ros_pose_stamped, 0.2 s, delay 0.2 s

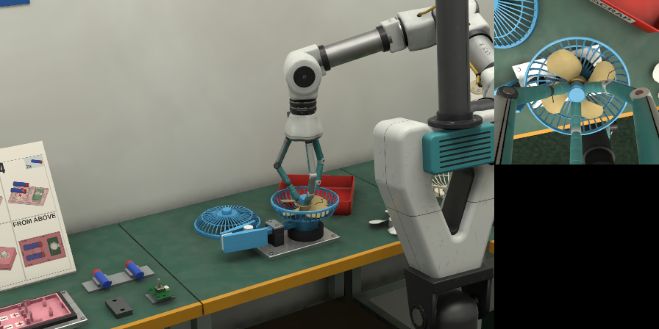R 495 36 906, -1 0 -100, -62 -78 0, 21, tips 0 -17 198, 15 9 199, -15 8 199. Camera -1064 831 1624, 87 -36 -34, -40 -91 -4
pose: {position: {x: 0.4947, y: 0.0359, z: 0.9063}, orientation: {x: -0.945, y: 0.328, z: 0.003, w: 0.001}}
gripper: {position: 0.0214}
thumb: {thumb_x: 0.0000, thumb_y: -0.0174, thumb_z: 0.1983}
index: {index_x: 0.0147, index_y: 0.0088, index_z: 0.1987}
middle: {middle_x: -0.0149, middle_y: 0.0077, middle_z: 0.1985}

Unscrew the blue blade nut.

pose: {position: {x: 0.4946, y: 0.0360, z: 0.9065}, orientation: {x: -0.973, y: -0.232, z: 0.001, w: 0.001}}
gripper: {position: 0.0069}
thumb: {thumb_x: 0.0000, thumb_y: -0.0069, thumb_z: 0.1954}
index: {index_x: -0.0006, index_y: -0.0019, index_z: 0.1926}
middle: {middle_x: 0.0026, middle_y: 0.0013, middle_z: 0.1925}
